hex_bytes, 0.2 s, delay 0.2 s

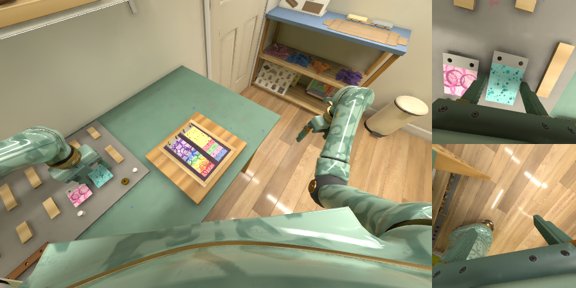R 415 516 342, 0 100 0, 99 0 11, 110. L -429 506 177, -1 100 0, 63 1 78, 65. Base. Camera 532, 0 86 52, 100 0 0

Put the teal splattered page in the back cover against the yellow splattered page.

8008008008008008000008028007A7800800800927800800800
